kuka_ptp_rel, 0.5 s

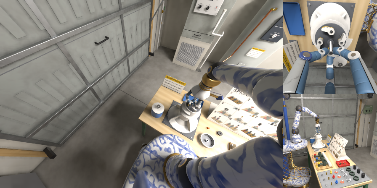R joints 19 8 36 115 -6 58 -133, 422 85 969, 0 0 -100, -88 47 0, 10, tips 0 -12 146, 12 7 146, -11 7 147. Torso joints 470. Base. Camera 0 190 1483, 48 31 -82, 54 -84 0

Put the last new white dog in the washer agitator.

PTP_REL {A1 -0.13, A2 0.41, A3 -0.08, A4 0.80, A5 -0.35, A6 -1.13, A7 0.31}
GRIP(0.0)
